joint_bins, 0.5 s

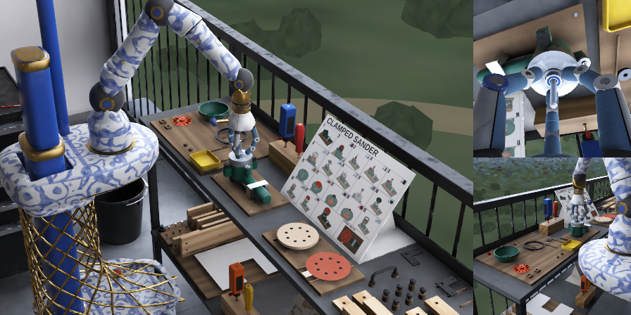R joints 20 27 -19 110 11 46 -88, 412 -248 124, -1 0 -100, 73 69 -1, 30, tips 0 -23 146, 20 12 146, -20 12 146. Torso joints 515. Base. Camera -596 -2048 1298, 42 76 -50, 88 -48 0

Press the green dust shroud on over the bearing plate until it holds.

126 117 125 123 123 143 132 55 128 128 128 128 128 128 128 128 128 128 128 128 128
